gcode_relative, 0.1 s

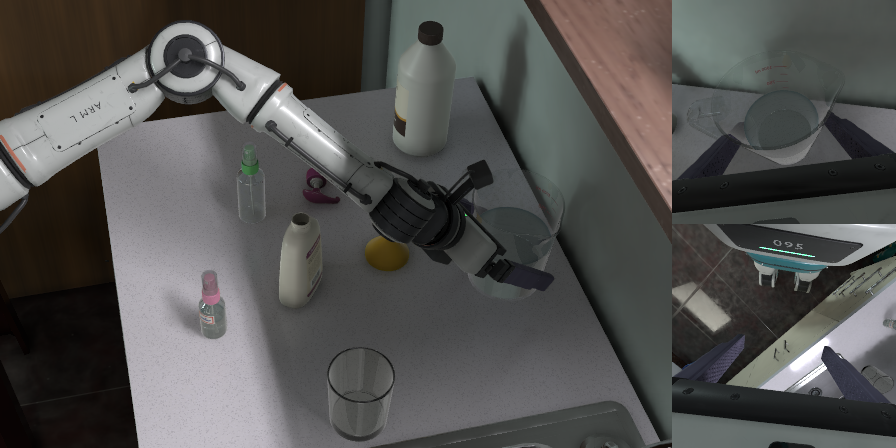R 305 17 1233, 0 0 -100, 0 100 0, 128. L 516 746 969, 26 69 -67, 93 -36 -1, 128. Camera 903 -213 2063, -40 56 -72, 80 60 2

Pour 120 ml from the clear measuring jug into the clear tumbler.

T2 G91 G1 X1.2 Y2.6 Z-2.5
